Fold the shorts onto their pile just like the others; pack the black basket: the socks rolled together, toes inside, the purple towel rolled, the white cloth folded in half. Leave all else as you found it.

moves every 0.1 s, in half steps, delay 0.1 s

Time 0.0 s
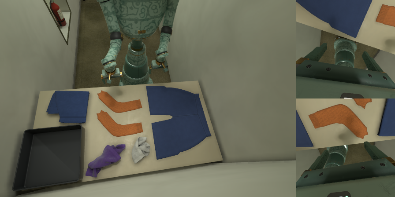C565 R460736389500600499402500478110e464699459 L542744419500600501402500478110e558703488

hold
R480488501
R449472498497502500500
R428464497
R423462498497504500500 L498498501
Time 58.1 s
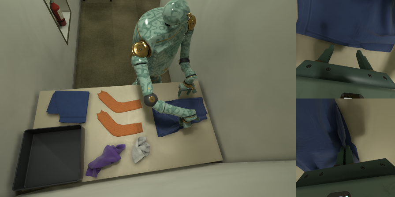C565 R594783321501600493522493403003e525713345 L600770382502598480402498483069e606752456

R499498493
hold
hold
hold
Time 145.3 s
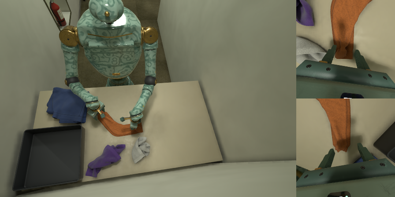C565 R435768335504600492444495417071e387740389 L496778321489599494510507599057e527732391

R443458485493484498500e438474491 L475486539492526509500
R436458483493484498504e446482501 L472488544493526511500
R429462480493484498500e450484508 L470490548493528511500
R431470479493486498500 L471494547495526509500
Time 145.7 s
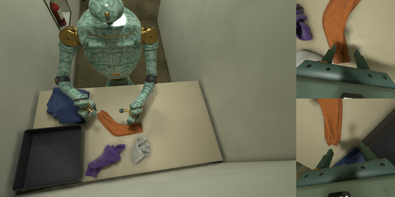C565 R422759331506599487454491411080e373734386 L491775330480598491529515594057e530737397

R456482487494492499500 L481498531497516505500
hold
hold
L500500500
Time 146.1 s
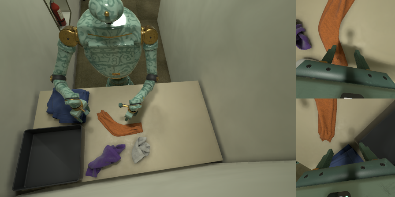C565 R415756329508598484459489410080e367732388 L487774335476597490538518591057e532740402

hold
hold
R496496501500498500500 L493496501504486505500
R494494499 L484494500509472508500
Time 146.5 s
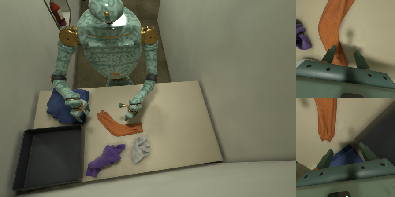C565 R415756329508598484459489410080e367732388 L487774335476597491537518591057e532740402

R492494499500498497500 L479492499512466511500
R492494499500496497503 L479492499512466511500
R490494500499496498500 L480492501510464510500
R492494499499498498500 L481494502510466510500
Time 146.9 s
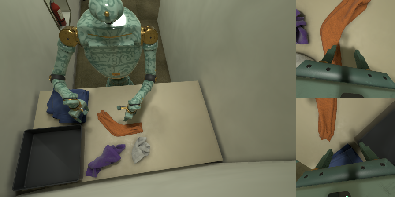C565 R413755328510598484461489409083e366731388 L483773335471595492512512599057e529740402

R493494501499498498500 L480494501510466510500
R493494501499498498500 L480494501510466510500
R492494499499498498500 L480494501512466511500
R492492499500498497500 L480494501512466511500
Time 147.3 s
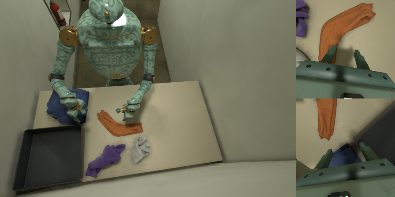C565 R411754328511598484462489408083e364731389 L478772335466594491485504599057e526741402

R492492499500498497500 L483494501510466510500
R492494499499496498503 L483496501510466510500
R493494501 L482496500510466510500
R493494501500498500500 L482496500510466510500
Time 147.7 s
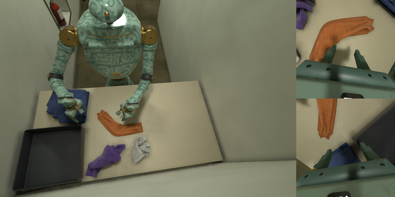C565 R409752328513598483464489407086e362730389 L474771335461592489457492590057e521742404

R492494499500498497500 L481496502509468511500
R492494499 L483498501509468511500
R492492499499498498500 L483498501512466511500
R492492499499496498500 L483496501512466511500e473506514
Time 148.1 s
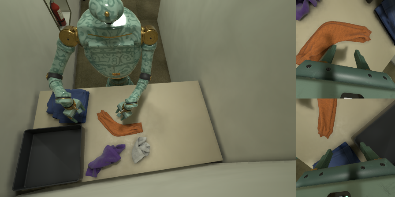C565 R407751328514598484465490407086e361729390 L471770335458590486439483578057e519743406

R493494501 L483498501512468511500
R493494501499498498500 L481498502515468511500
R493494498499498498500e500502503 L483500504517468512500
R492494499500496497503e501502502 L483500504516470513500
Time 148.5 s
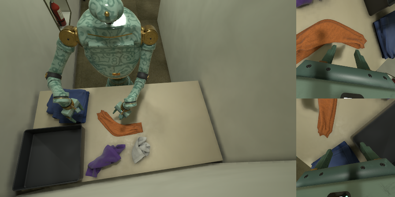C565 R405750327516597483467489406086e360729390 L466770335453587485423468555057e512744409

R493494501 L483500504517472514500
R492494499499498498500 L483498504517472514500
R492494499 L484500503519470513500e501502504
R493494501500498500500 L483502504519470513500e507502502
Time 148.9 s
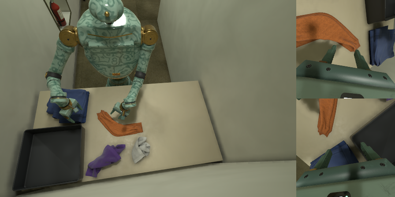C565 R404749327518597483469489406089e359729391 L463770336448584485418456535057e509744410

R493492501499496498500 L483502504519470513500e505502506
R492492499 L483502504517472514500e509504505
R492494499499498498500 L484502506517472514500e506504508
R492494499499498498503 L485502504517470514500e495504512
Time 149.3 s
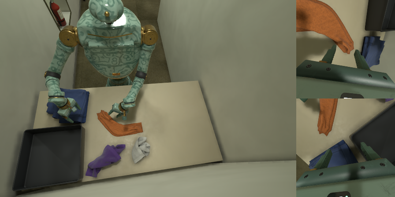C565 R402747327519597483471489405089e358728391 L459771336444581484417444510057e511745411

R492494499500498497500 L484500503517470514500e502504509
R492494499500498497500 L484502503517472514500e506504508
R493492501500496500500 L484504503517472514500e496504511
R493494501500496500500 L485504504519470513500e496504514
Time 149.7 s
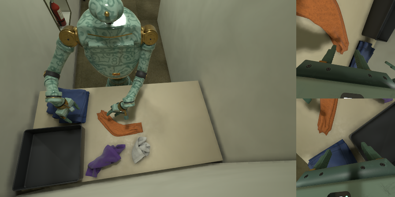C565 R400746327521596483473489404092e357727391 L455772337438577482426436481057e511746414

R492494499499498498500 L484502503519470513500e502504512
R492494499499498498500 L484502503517472514500e511504507
R493492501499498498500 L484504503517470514500e505506512
R493492501500498497500 L487502503519472513500e499504511
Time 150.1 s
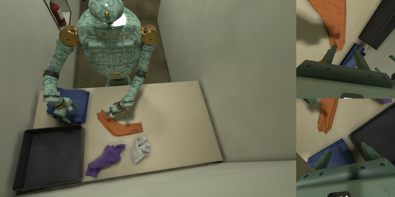C565 R399745326522596483475489404092e356727392 L452772337436573478438433459057e511747415

R492494499500498497500 L484502503520476515500e494502508
R492494499499498498503 L483504504524476516500e498500504
R494494499499496498500 L483504504524476516500e503500500
R494494499 L483502504524478516500e510500497
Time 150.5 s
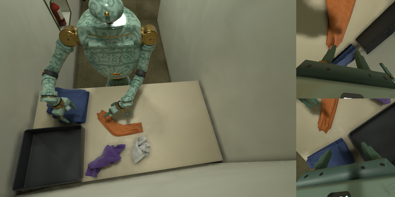C565 R397744326524596483476489404095e355726392 L448773338432570477455436438057e511747417

R492494499 L483502504524478516500e503500497
R492492499499498498500 L481504502524478516500e493500504
R492492499500496497500 L480504504524478516500e498500501
R493494501 L480504504524478516500e503502500
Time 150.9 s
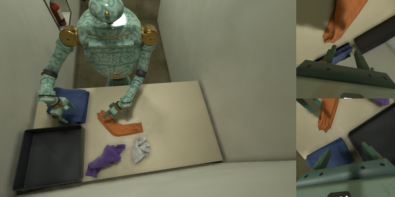C565 R395742326525595483478489403095e354726392 L444774338428565478475445420057e511747417

R492494499499498498500 L483504501524478516500e501502502
R492494499499498498503 L483506504524478516500e506502501
R492494499499498498500 L483508504524478516500e501502504
R493494501499498498500 L484508503524478516500e491502508
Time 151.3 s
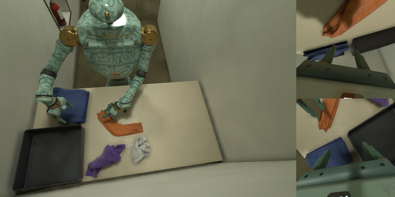C565 R393741326527595483479489403098e353725393 L440776339424561477495459409057e512747417

R493494501499496498500 L486508501525478518500e499500506
R492492499 L487512500525478518500e504502505
R492494499502498499500 L490514500524478516500e495502509
R493494501500498497500 L491514502524478516500e493502511
